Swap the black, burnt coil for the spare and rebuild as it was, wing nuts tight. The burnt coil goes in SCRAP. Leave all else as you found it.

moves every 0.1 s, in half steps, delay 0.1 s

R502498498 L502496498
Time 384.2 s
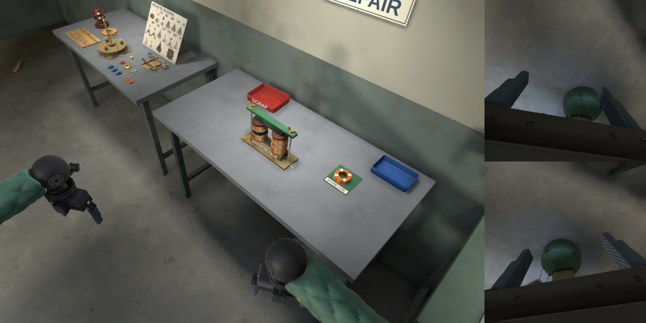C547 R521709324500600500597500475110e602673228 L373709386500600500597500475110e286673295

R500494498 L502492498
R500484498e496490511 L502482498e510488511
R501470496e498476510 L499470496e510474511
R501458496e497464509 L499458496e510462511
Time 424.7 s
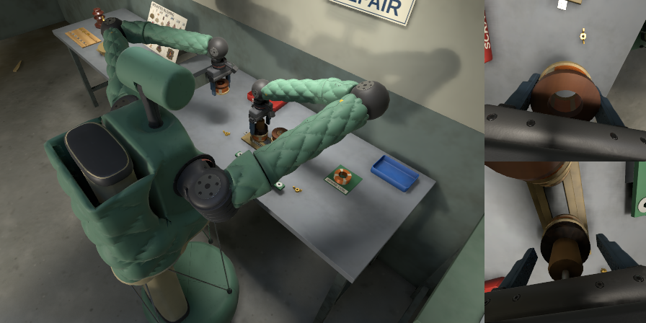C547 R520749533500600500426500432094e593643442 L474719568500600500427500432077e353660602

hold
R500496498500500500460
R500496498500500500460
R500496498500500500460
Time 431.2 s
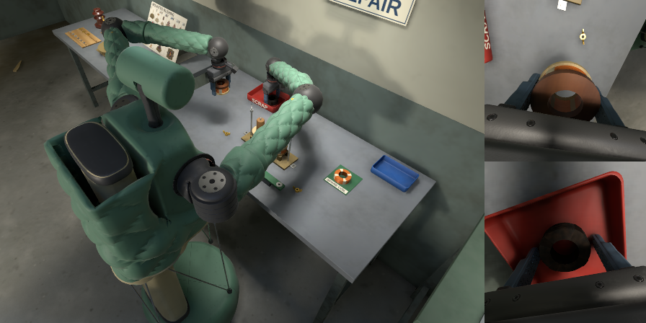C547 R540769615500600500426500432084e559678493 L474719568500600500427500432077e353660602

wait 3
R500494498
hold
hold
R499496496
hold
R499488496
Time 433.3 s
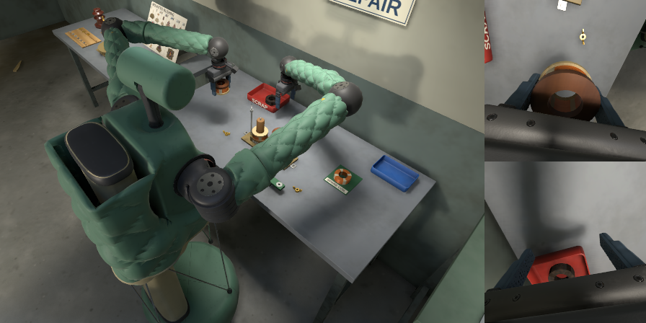C547 R556751582500600501426501432104e583658465 L474719568500600500427500432077e353660602

R547504398e547502426
R549504395e545502422
R549502395e541500421
R547502398e536502420
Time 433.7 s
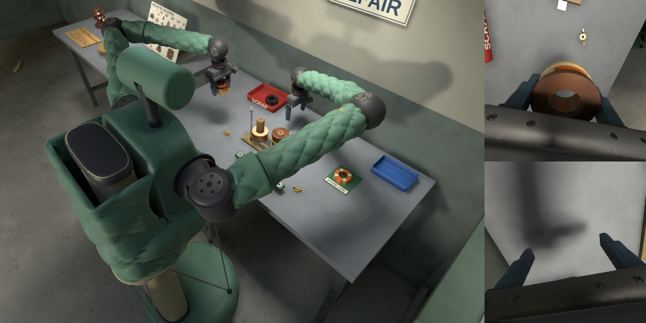C547 R567752560500600501426501432104e595655445 L474719568500600500427500432077e353660602

R548502400e532504420
R549504397
R547500398
R547502396
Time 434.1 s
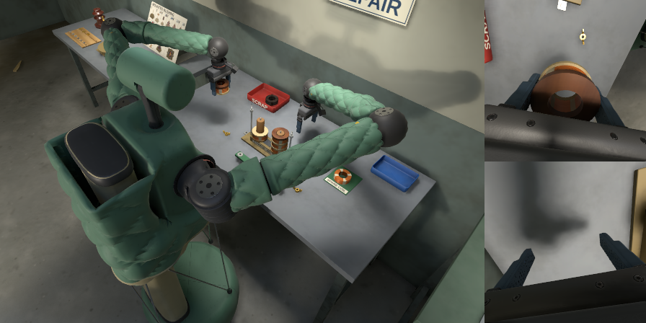C547 R577753538500600501426501432104e603654424 L474719568500600500427500432077e353660602

R547504398e520506416
R547504398e515504415
R547500398e513508411
R548502400e509514414
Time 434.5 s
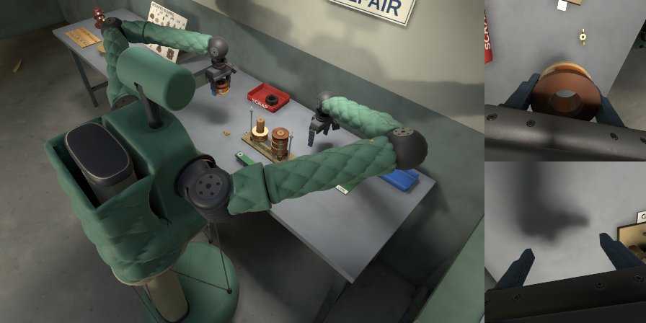C547 R588754516500600501426501432104e608653401 L474719568500600500427500432077e352660602

R549502397e506514406
R547504398e502516409
R547504396e498516407
R548502400
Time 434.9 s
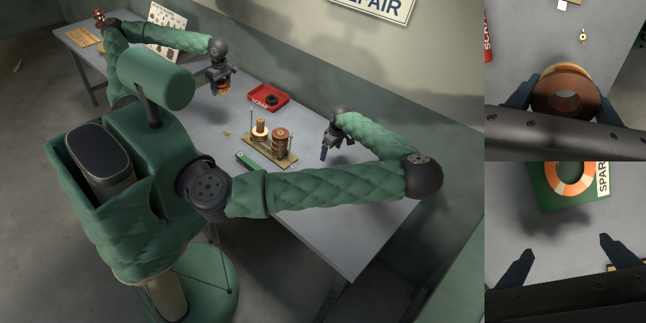C547 R598755494500600501426501432104e609655378 L474719568500600500427500432077e352660602

R546502402
R537502422
R524502446e494510460
R514500470
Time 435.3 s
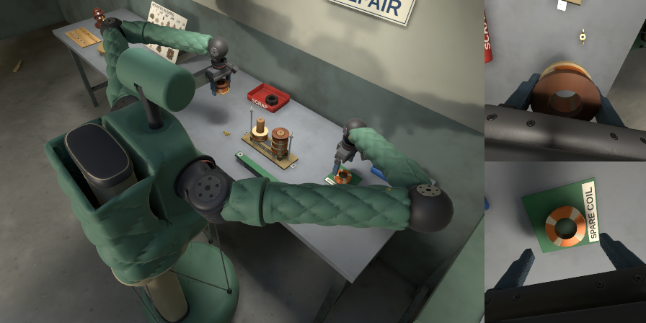C547 R607757475500600501426501432104e607659357 L474719567500600500427500432077e352660602

hold
hold
R498496498
hold
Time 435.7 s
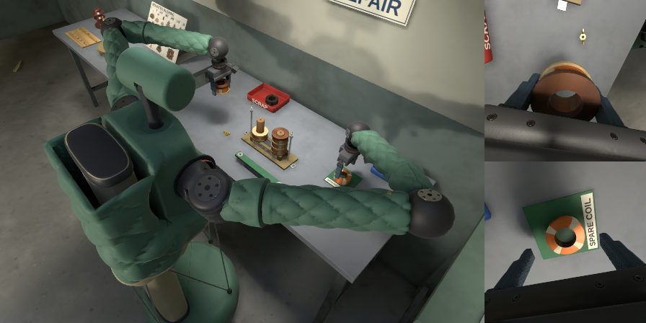C547 R608757473500600501426500432104e606660353 L474719568500600500427500432077e352660602

R498504498
R498516498
R500532498498500500500
R500544498
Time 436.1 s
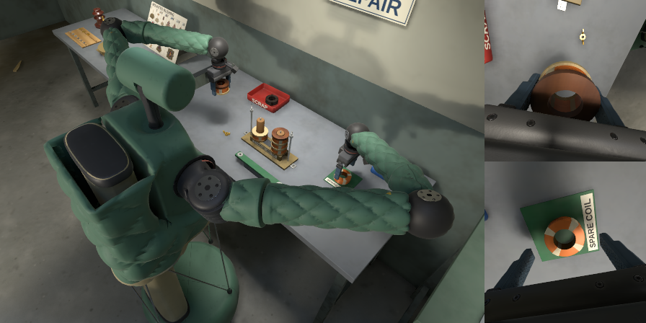C547 R608759473500600500426500432104e607660353 L474719567500600500427500432077e352660602

R498544498e509534521
R498530498e507538509
R499516496e505528509
R500502498e504510512
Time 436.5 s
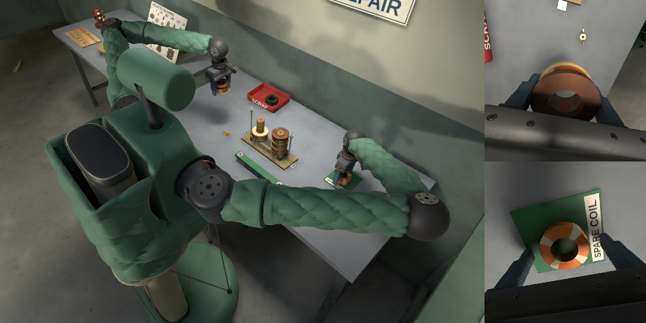C547 R608768473500600499426500432104e608666355 L474719568500600500427500432077e352661602

R498498498e504506512
R498496500500500500460
R500498498500500500460
R500498498500500500460
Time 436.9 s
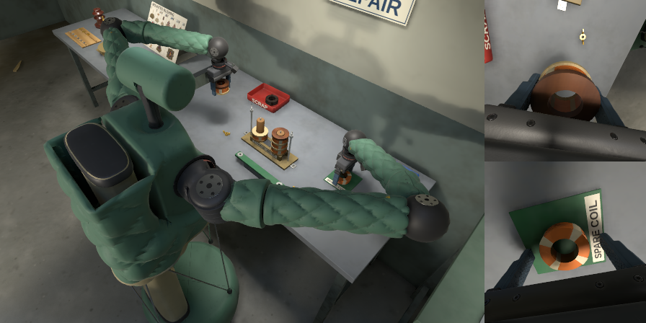C547 R608768473500600500426500432104e608667355 L474719568500600500427500432077e352660602

R498498498500500500460
R498496498502500500460
R498496498502500500490
R500496498500500500490
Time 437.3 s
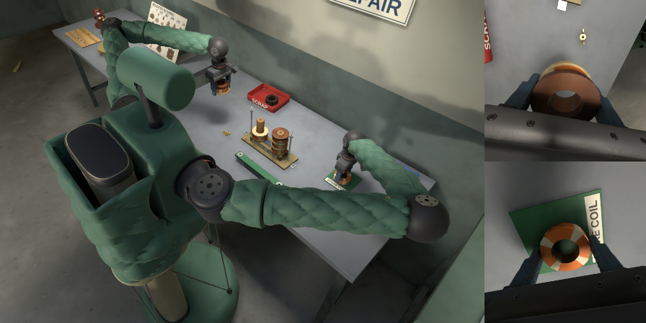C547 R608768473500600500426500432071e608667354 L474719568500600500427500432077e352660602

R500496500500498500490
hold
R498496498
hold
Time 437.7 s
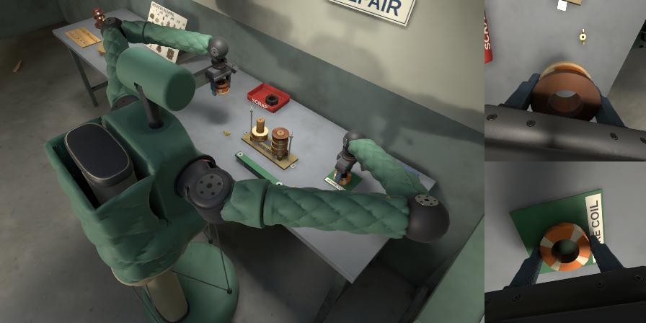C547 R608768473500600500427500432071e608667355 L474719568500600500427500432077e352660602

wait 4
R498496500
hold
hold
hold
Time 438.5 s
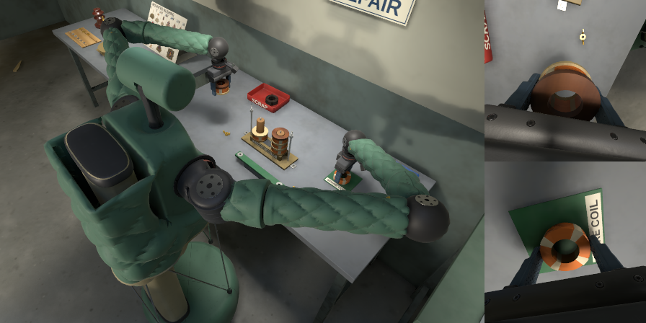C547 R608768473500600500427500432071e608667355 L474719568500600500427500432077e352660602

R500482498
R498464498
R496434501
R490408503e496470501
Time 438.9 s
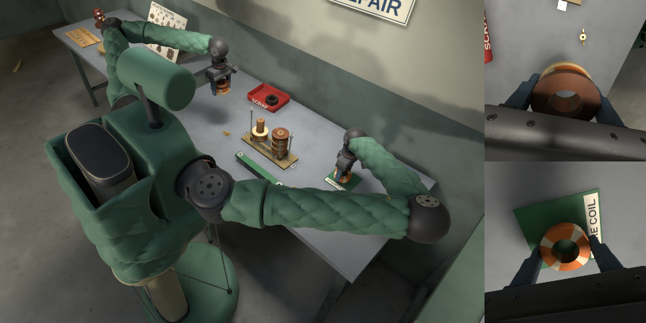C547 R608765473500600500427500432071e608667354 L474719568500600500427500432077e352660602

R483396509e495460509
R476390516e496460513
R465396522e497462523
R454404529e499460536
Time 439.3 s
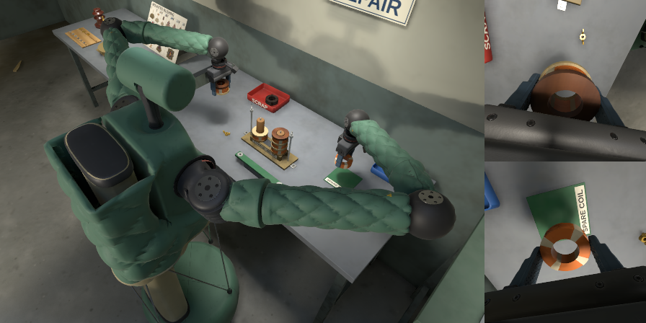C547 R604742476500600500427500432071e606659352 L474719567500600500427500432077e352660602

R441414539e502458550
R432426543e502462556
R422438548e502462568
R417452553e502464579
